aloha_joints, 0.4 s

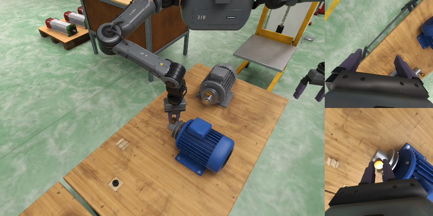R joints 72 42 -101 111 -73 -21 150, 377 -190 151, 0 0 -100, -12 99 0, 26. L joints -12 94 -1 126 -67 -2 -56, 351 405 283, 13 -13 -98, -3 -99 13, 94. Torso joints 652. Base. Camera 1057 -232 924, -70 -1 -72, -2 100 0
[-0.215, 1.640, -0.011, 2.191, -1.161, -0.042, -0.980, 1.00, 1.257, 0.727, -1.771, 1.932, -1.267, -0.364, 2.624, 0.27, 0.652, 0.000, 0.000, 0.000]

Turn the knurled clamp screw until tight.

[-0.212, 1.639, -0.014, 2.191, -1.162, -0.042, -0.981, 1.00, 1.246, 0.732, -1.753, 1.934, -1.271, -0.366, 2.719, 0.38, 0.652, 0.000, 0.000, 0.000]
